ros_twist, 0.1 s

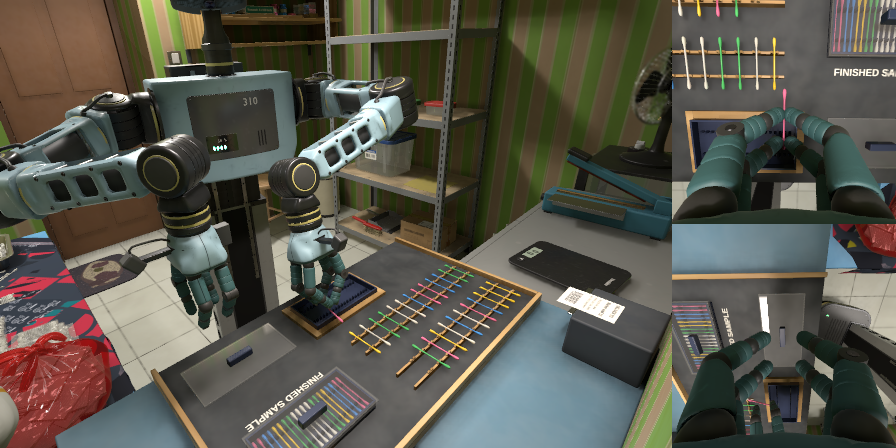R 490 -192 145, 0 0 -100, -98 -21 0, 26, tips 19 -21 131, 19 21 131, -19 21 131, -19 -21 131. L 493 3 84, 26 6 -96, 22 -98 0, 0, tips 19 7 131, 19 -7 130, -19 -8 131, -19 8 131. Base. Camera 986 -249 492, -78 45 -43, 51 86 -4

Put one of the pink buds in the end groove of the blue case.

right_twist: {linear: {x: 0.000, y: 0.000, z: 0.000}, angular: {x: 0.00, y: 0.00, z: 0.00}}
right_gripper: {position: 0.026}
right_thumb: {thumb_x: 0.000, thumb_y: 0.000, thumb_z: 0.000}
right_index: {index_x: 0.000, index_y: 0.000, index_z: 0.000}
right_middle: {middle_x: 0.000, middle_y: 0.000, middle_z: 0.000}
right_ring: {ring_x: 0.000, ring_y: 0.000, ring_z: 0.000}
left_twist: {linear: {x: -0.095, y: -0.048, z: -0.034}, angular: {x: -0.05, y: 0.16, z: 0.00}}
left_gripper: {position: 0.000}
left_thumb: {thumb_x: 0.000, thumb_y: 0.000, thumb_z: 0.000}
left_index: {index_x: 0.000, index_y: 0.000, index_z: 0.000}
left_middle: {middle_x: 0.000, middle_y: 0.000, middle_z: 0.000}
left_ring: {ring_x: 0.000, ring_y: 0.000, ring_z: 0.000}
cmd_vel: {linear: {x: 0.000, y: 0.000}, angular: {z: 0.00}}
